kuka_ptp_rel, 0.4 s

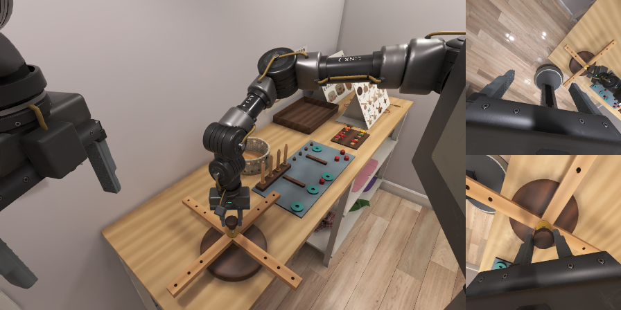R joints 85 12 -115 81 -63 0 -125, 542 -123 946, 0 1 -100, 96 27 0, 38. L joints 134 14 -131 74 -77 48 139, 588 236 1351, 0 0 -100, 0 -100 0, 110. Torso joints 894. Camera 367 357 1552, 25 -78 -58, -96 -28 -5

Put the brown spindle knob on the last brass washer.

R: PTP_REL {A1 -1.03, A2 -0.56, A3 -0.46, A4 -1.41, A5 0.75, A6 -0.25, A7 -0.67}
R: GRIP(0.3)
L: PTP_REL {A1 -0.07, A2 -0.04, A3 -0.11, A4 -0.17, A5 0.02, A6 0.06, A7 -0.14}
